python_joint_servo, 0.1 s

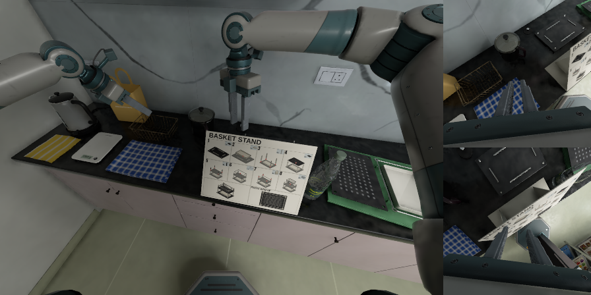R joints 109 19 -98 93 112 -94 126, 581 -51 1192, -10 -8 -99, -80 -58 13, 46. L joints 93 61 -81 106 92 -67 4, 672 305 1178, 41 -37 -83, -66 -75 1, 18. Torso joints 805. Base. Head 0 46. Camera 138 13 1531, 69 -1 -72, 0 -100 1
right.servo_j([1.904, 0.339, -1.704, 1.616, 1.949, -1.639, 2.196])
right.gripper.move(0.046)
left.servo_j([1.621, 1.070, -1.418, 1.851, 1.603, -1.172, 0.074])
left.gripper.move(0.018)
torso.move(0.805)
base.move(0.000, 0.000, 0.000)
head.move(-0.001, 0.801)

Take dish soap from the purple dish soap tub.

right.servo_j([1.904, 0.340, -1.703, 1.617, 1.950, -1.637, 2.198])
left.servo_j([1.622, 1.071, -1.419, 1.853, 1.602, -1.173, 0.075])
base.move(-0.005, -0.048, -0.035)
head.move(-0.003, 0.801)
